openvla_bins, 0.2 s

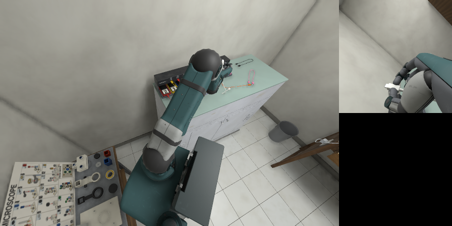R 348 -331 831, -4 -84 54, 100 -4 1, 2, tips 19 35 107, 19 57 108, 6 45 63. Base. Head -66 55. Camera 784, 0 -57 -82

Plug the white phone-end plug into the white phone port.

112 147 155 100 128 123 0 128 124 131 127 132 131 128 128 128 128 128 128 128 128
